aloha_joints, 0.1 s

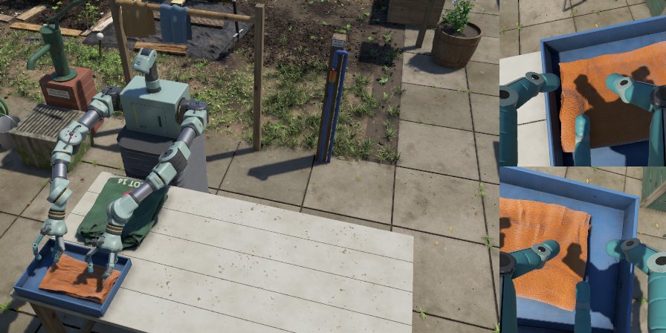R joints 96 4 -116 36 -105 53 -45, 822 -105 83, 66 1 -75, -22 -95 -21, 56, tips 0 -36 147, 31 18 146, -31 18 146. L joints 97 9 -118 44 -107 42 -34, 832 119 85, 73 -8 -68, 18 -94 30, 56, tips 0 36 146, 31 -18 146, -31 -18 147. Torso joints 248. Base. Camera 1623 906 1523, -71 -20 -68, -27 96 1
[1.687, 0.166, -2.056, 0.767, -1.863, 0.730, -0.601, 0.40, 0.000, 0.036, 0.146, 0.031, -0.018, 0.146, -0.031, -0.018, 0.147, 1.679, 0.072, -2.031, 0.637, -1.834, 0.919, -0.785, 0.40, 0.000, -0.036, 0.147, 0.031, 0.018, 0.146, -0.031, 0.018, 0.146, 0.248, 0.000, 0.000, 0.000]

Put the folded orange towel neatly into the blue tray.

[1.705, 0.169, -2.055, 0.779, -1.859, 0.745, -0.608, 0.40, 0.000, 0.036, 0.146, 0.031, -0.018, 0.146, -0.031, -0.018, 0.146, 1.696, 0.077, -2.030, 0.648, -1.830, 0.934, -0.793, 0.40, 0.000, -0.036, 0.147, 0.032, 0.018, 0.146, -0.032, 0.018, 0.146, 0.248, 0.000, 0.000, 0.000]
